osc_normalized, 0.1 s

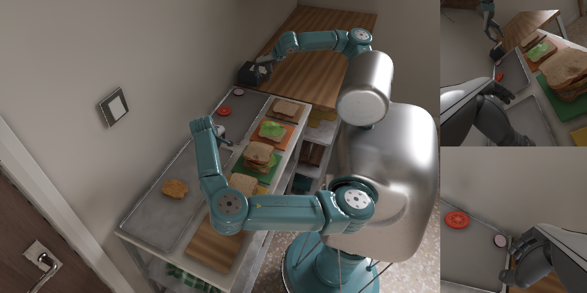R 557 -385 143, 0 1 -100, 94 -33 0, 33, tips 15 23 125, 21 71 125, 5 70 126. L 560 69 97, 0 -1 -100, -23 97 0, 83, tips 15 2 124, 21 -96 126, 4 -96 126. Base. Camera 199 718 864, 34 -62 -71, -90 -44 -4

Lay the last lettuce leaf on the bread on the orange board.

[0.000, 0.000, 0.000, 0.000, 0.000, 0.000, 0.32, 0.000, 0.000, 0.000, 0.000, 0.000, 0.000, 0.000, 0.000, 0.000, 0.068, 0.131, -0.013, -0.005, 0.002, -0.062, -0.74, 0.000, 0.000, 0.000, 0.000, 0.000, 0.000, 0.000, 0.000, 0.000, 0.000, 0.000, 0.000]
